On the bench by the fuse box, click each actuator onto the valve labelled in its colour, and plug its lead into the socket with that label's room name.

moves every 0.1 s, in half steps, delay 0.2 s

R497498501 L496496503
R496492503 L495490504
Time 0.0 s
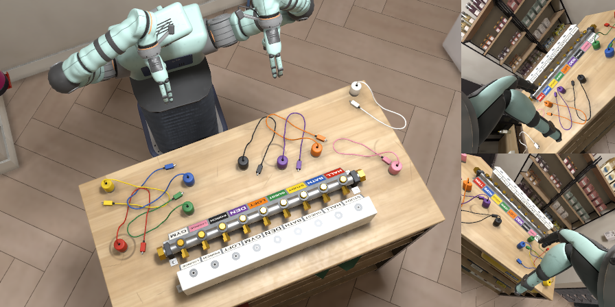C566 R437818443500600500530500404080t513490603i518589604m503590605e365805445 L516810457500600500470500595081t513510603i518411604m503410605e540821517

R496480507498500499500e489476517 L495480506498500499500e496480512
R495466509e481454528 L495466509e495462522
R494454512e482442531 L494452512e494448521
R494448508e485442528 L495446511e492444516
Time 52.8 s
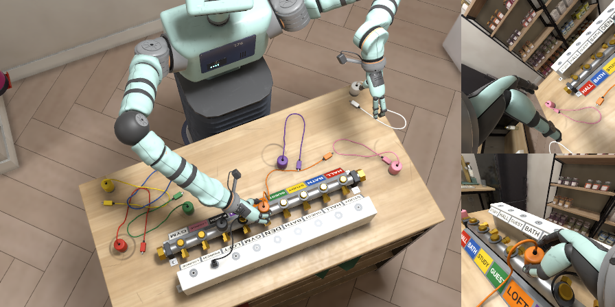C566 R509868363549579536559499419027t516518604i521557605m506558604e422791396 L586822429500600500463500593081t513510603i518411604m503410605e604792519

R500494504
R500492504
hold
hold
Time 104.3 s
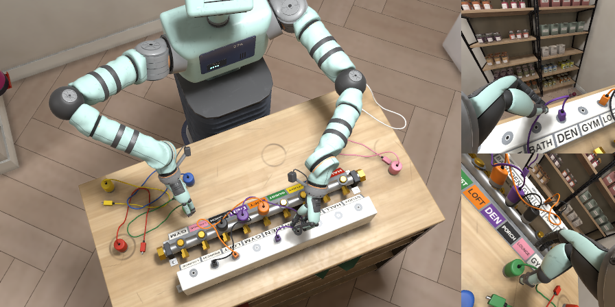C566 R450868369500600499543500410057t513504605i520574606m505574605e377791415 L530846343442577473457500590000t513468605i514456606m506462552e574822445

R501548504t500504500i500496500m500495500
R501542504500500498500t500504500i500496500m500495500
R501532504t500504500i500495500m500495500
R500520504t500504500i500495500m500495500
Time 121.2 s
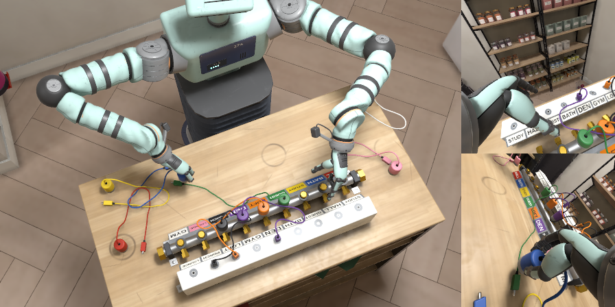C566 R445866393502600501580498440027t512516604i521554605m505557605e360799435 L552826373455587479458500591052t512505605i513417605m506463562e597806470

R461422491503528488500 L555488592513504473500
R459422491503528488500e480528548 L555488592513502473500
R459420491503530488500e485528538 L553490591513502473500
R457420491503530488500e490522531 L553492591513504473500
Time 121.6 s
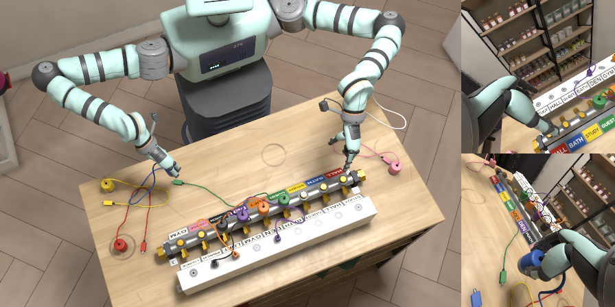C566 R437849391511599502566494425027t512516604i521554605m505557605e354804448 L564824393473595488460500592052t512505605i513417605m506463562e603800486

R457422493501528490500e493516525 L555494592511504475500
R459422491499528490500t504529491m500486495e496512518 L553494589511502477500
R463420493500530488500e499504512 L548496583510502481500
R465420494500530488500e499502506 L545498574508502487500
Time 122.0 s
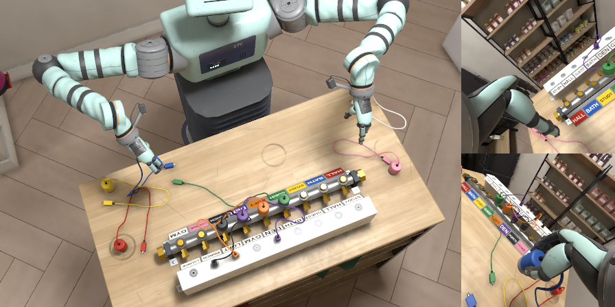C566 R428832389520598501548491413027t512516604i521554605m505557605e352809455 L576823413491600495462501593052t512505605i513417605m506463562e606796503

R467418494497528490500e500500498 L537496559505500493500
R470416494497528490500 L525496543
R474416495497528490500 L513498524
R478418497497526490500
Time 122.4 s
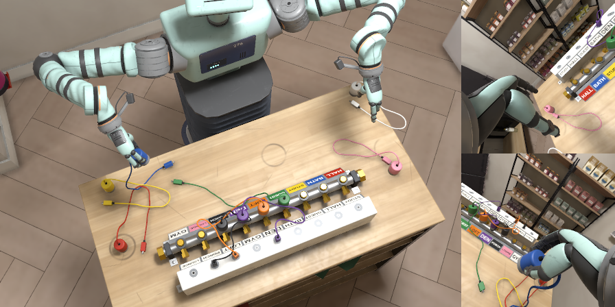C566 R421817387528596495529487405027t513516604i521554605m505557605e352809456 L585822426499600500463500593052t512505605i513417605m506463562e606796515

R484424500497522492500
R488432500497516494500
R494444501497510496500
R498458502498506498500
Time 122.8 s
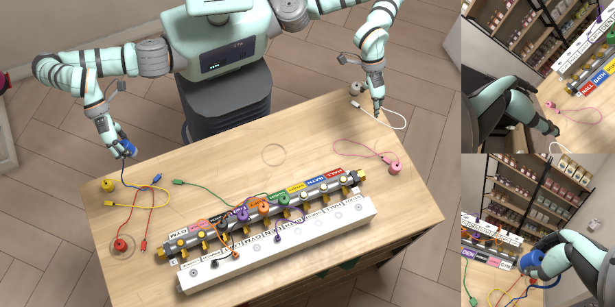C566 R416797386534593487507484402027t513516604i521554605m505557605e353804452 L586823429500600500463500593052t512505605i513417605m506463562e605795518

R498476502
R498490502500502500500
L500496502
R500496504
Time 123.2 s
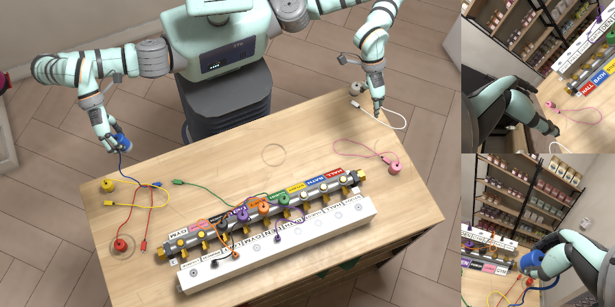C566 R416790386535593485503483402027t513516604i521554605m505557605e354802450 L586823429500600500463500593052t512505605i513417605m506463562e605795518

hold
hold
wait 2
R500484496498502500500
R499468490
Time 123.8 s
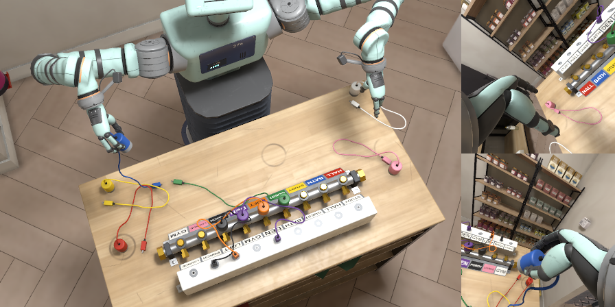C566 R416790386535593485503483402027t513516604i521554605m505557605e354802450 L586822429500600500463500593052t512505605i513417605m506463562e605795518

R500458486496504498500
R500452484494504497500
R500446482494504497500i496484494
R501444480494506497500
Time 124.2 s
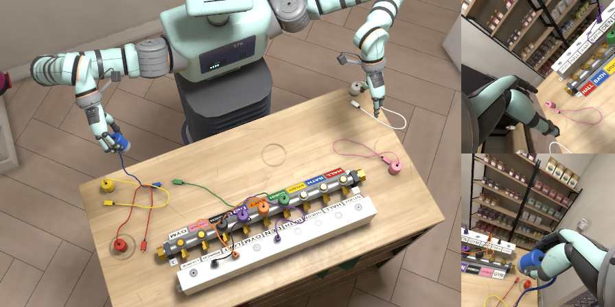C566 R416783383535592482500481402027t513516604i521554605m505557605e356798445 L586822429500600500463500593052t512505605i513417605m506463562e605795518

R501446480494506499500
R500450482496504500500
R500456486496504498500
R501466490496504498500
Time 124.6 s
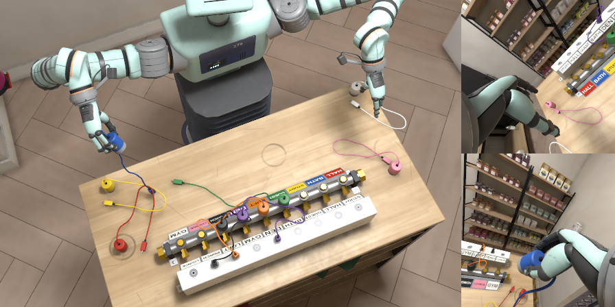C566 R416774378536591478497478403027t513516605i519555605m505557605e359793440 L586822429500600500463500593052t512505605i513417605m506463562e605795518

R500478496
hold
hold
hold
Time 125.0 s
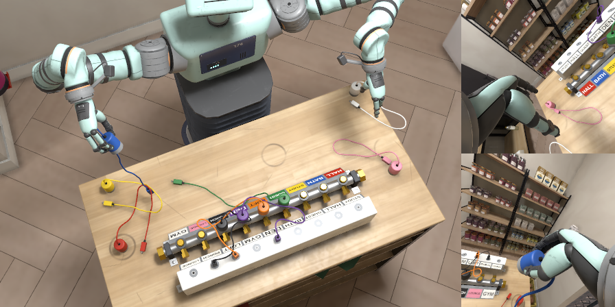C566 R416766375537590476495476403027t513516605i519555605m505556605e362790436 L586822429500600500463500593052t512505605i513417605m506463562e605795518

R500496502
hold
hold
hold
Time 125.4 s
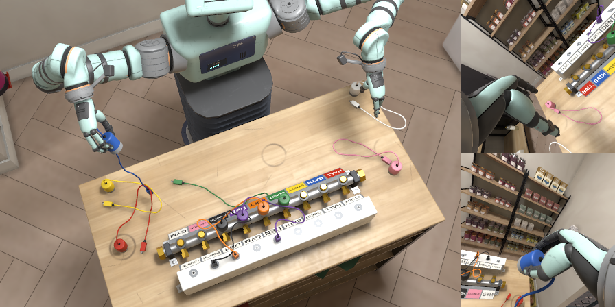C566 R416766375537590476494476403027t513516605i519555605m505556605e362790436 L586822429500600500463500593052t512505605i513417605m506463562e605795518

hold
R485498490496502501500
R469498474492504501500
R458498463490506501500t501529491i498485495
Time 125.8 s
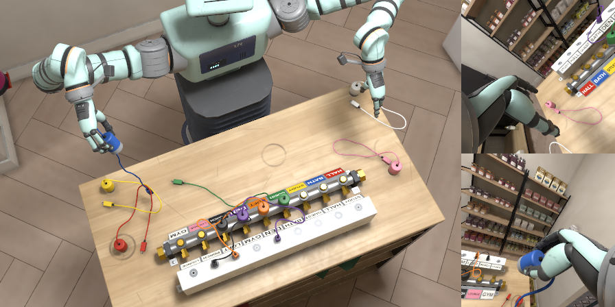C566 R416766375536590476494476403027t513516605i519555605m505556605e362790436 L586822429500600500463500593052t512505605i513417605m506463562e605795518

R453500456490506501500
R452500452490506501500
R451498454488508500500
R461498461490508501500
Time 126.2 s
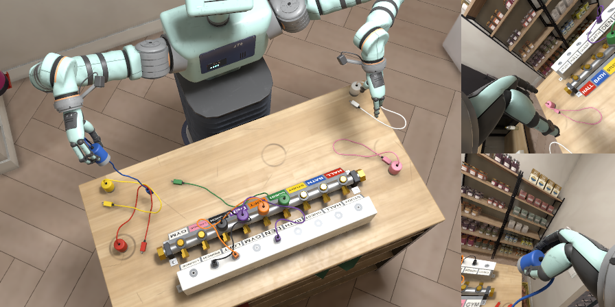C566 R406767365535588468491469405027t513516604i519555605m505557605e361792438 L586822429500600500463500593052t512505605i513417605m506463562e605795518

R470498470492506501500
R482496486
R494496497
R500496502
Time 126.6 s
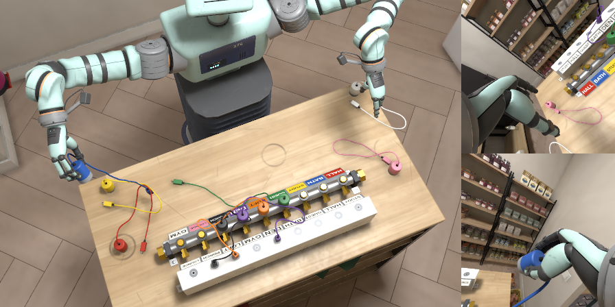C566 R398767356533586461487463408027t513516604i519555605m505557605e360793438 L586822429500600500463500593052t512505605i513417605m506463562e605795518

hold
hold
R524494517
R550494533
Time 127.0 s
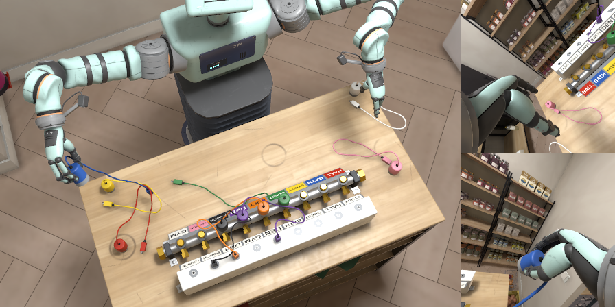C566 R398767356533586460486463408027t513516604i519555605m505557605e360793438 L586822429500600500463500593052t512505605i513417605m506463562e605795518

R569494545
R580494550
R588494553500498500500
R590496554502496500500
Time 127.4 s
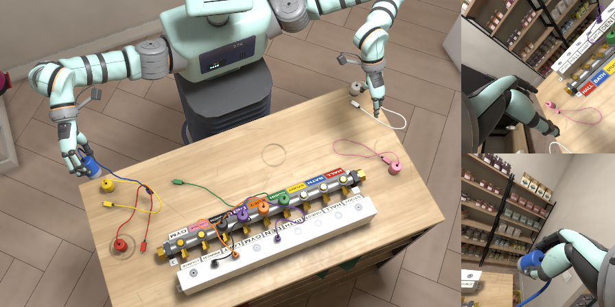C566 R409767363532586460486462408027t513516604i519555605m505557605e361792437 L586822429500600500463500593052t512505605i513417605m506463562e605795518

R590500554504492502500
R590502552506488503500
R589504549506486503500
R589506549507484505500e536468472
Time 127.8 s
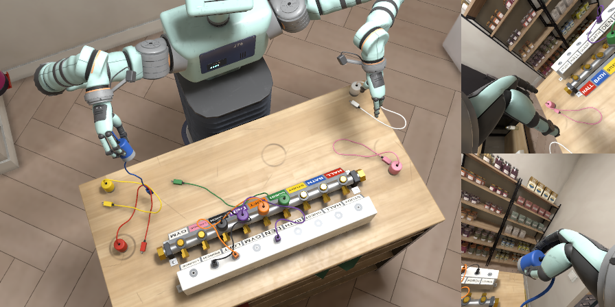C566 R429767374533587462490463407027t513516604i519555605m505557605e366787431 L586822429500600500463500593052t512505605i513417605m506463562e605795518

R591510550507482507500
R591512548507482507500t501529491m500486494
R589518543507482507500
R590522541507482507500
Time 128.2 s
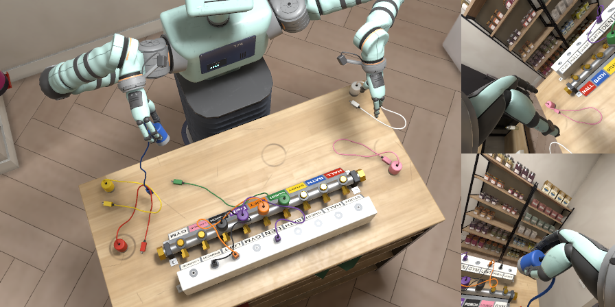C566 R449770384533590470503468405027t513516604i519555605m505557605e375781425 L586822429500600500463500593052t512505605i513417605m506463562e605795518

R588526541507482507500
R586530539507482507500
R584538535505482507500
R583544533505482507500
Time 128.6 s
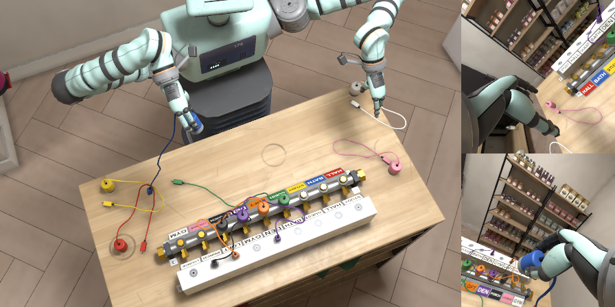C566 R469776393530593479517473405027t511516604i519555605m506557605e387775417 L587822429500600500463500593052t512505605i513417605m506463562e605795518

R581548528505482507500
R580556524505482509500
R576560518505480509500
R573562513505480509500
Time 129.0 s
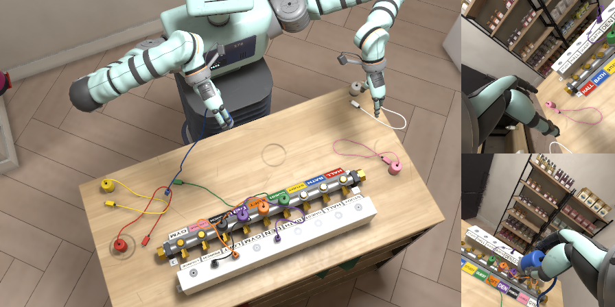C566 R488787400527596487531479407027t511516604i519555605m506557605e402774410 L587822429500600500463500593052t512505605i513417605m506463562e605795518

R571566511503482508500
R574566507503482508500
R574564501503480508500
R575564497503480508500
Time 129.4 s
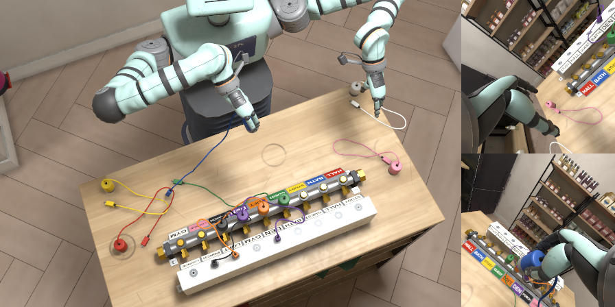C566 R505802403520598493545485412027t511516604i519555605m506557605e417777403 L587822429500600500463500593052t512505605i513417605m506463562e605795518

R578562492501482508500
R579560484501482508500
R577556477501482508500
R576554469499480508500
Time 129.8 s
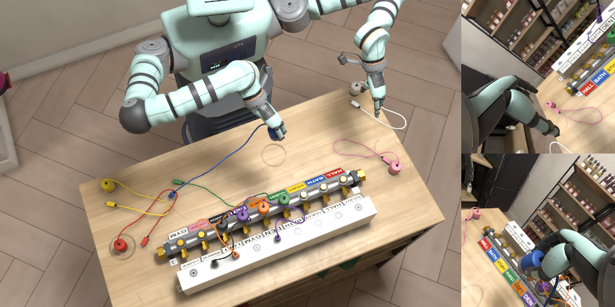C566 R522816402513599498558491419027t511516604i519555605m506557605e433784399 L587822429500600500463500593052t512505605i513417605m506463562e605795518

R575550461499480508500
R572550455499482508500
R569554452499482506500e564556502
R562560453497484506500e562558506
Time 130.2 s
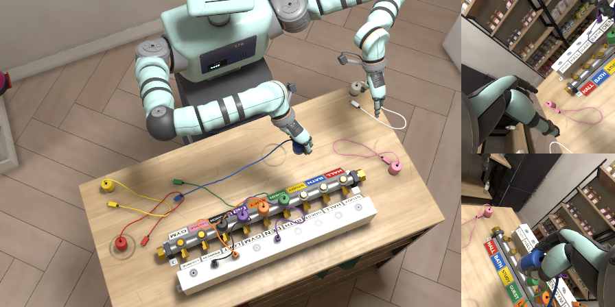C566 R540829395506600501570496429027t511516604i519555605m506557605e448793399 L587822429500600500463500593052t512505605i513417605m506463562e605795518

R552568458498488504500t504529491i499485495m499485494e556560507
R540574467498492502500e545556508
R527574475e532552506
R517566480498498500500e524548505
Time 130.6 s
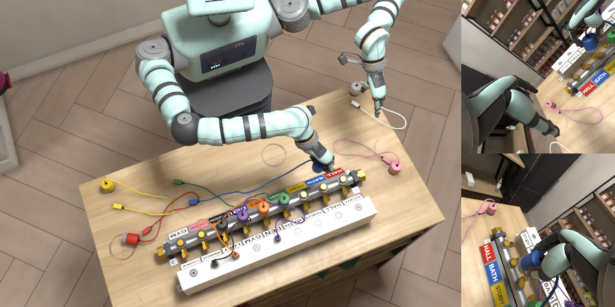C566 R553844387501600501577500437027t512516604i520554605m506557605e460805400 L587823429500600500463500593052t512505605i513417605m506463562e605795518

R508554487
R503538494
R498518498
R496504500
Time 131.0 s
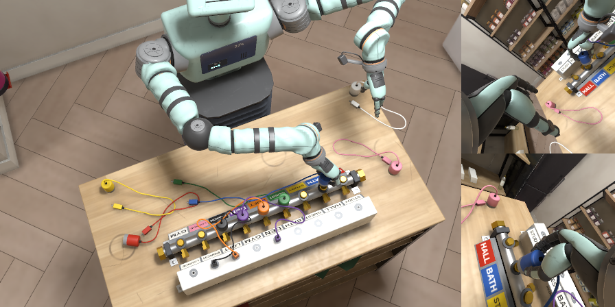C566 R557858383500600500578500438027t512516604i520554605m505557605e464813401 L587823429500600500463500593052t512505605i513417605m506463562e605795518

R496498501
hold
hold
hold
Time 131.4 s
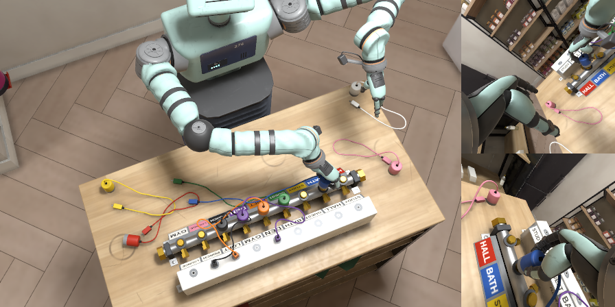C566 R557860383500600500578500438027t512516604i520554605m505557605e464814401 L587822429500600500463500593052t512505605i513417605m506463562e605795518

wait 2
R494496499
hold
R494496501
hold
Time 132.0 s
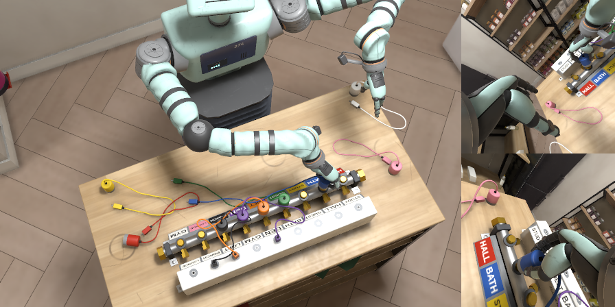C566 R557860383500600500578500438027t512516604i520554605m505557605e463814401 L587822429500600500463500593052t512505605i513417605m506463562e605795518

hold
R500502500498500500500
R504508499496500500500
R502512500
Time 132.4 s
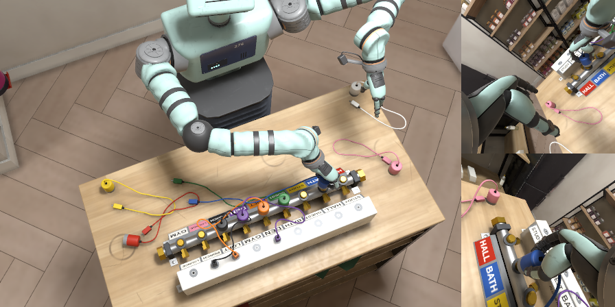C566 R557860382500600500578500438027t512516604i520554605m505557605e463814401 L587822429500600500463500593052t512505605i513417605m506463562e605795518

R498512502
R496512501
R496512501
R498512502
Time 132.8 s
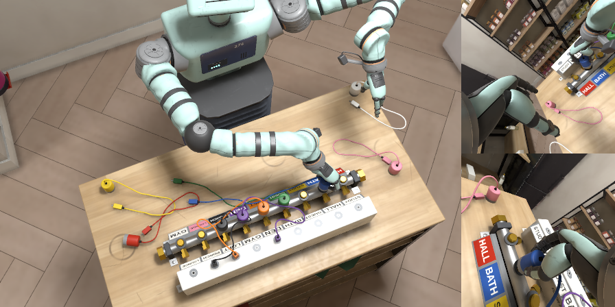C566 R558864382500600498578499438027t512516604i520554605m505557605e464816401 L587822429500600500463500593052t512505605i513417605m506463562e605795518

R498510502
R498508502
R498508502t504529491
R496512501
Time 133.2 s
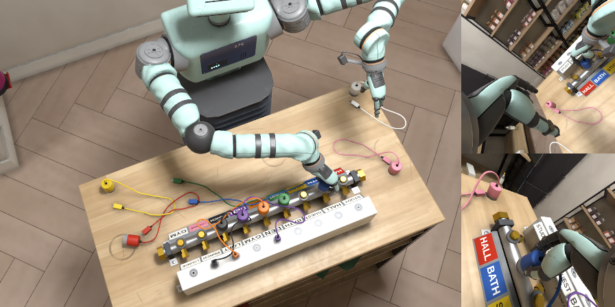C566 R558866382500600498578499438027t512516604i520554605m505557605e464817401 L587822429500600500463500593052t512505605i513417605m506463562e605795518

R498514502
R498518502
R496520501
R496520500
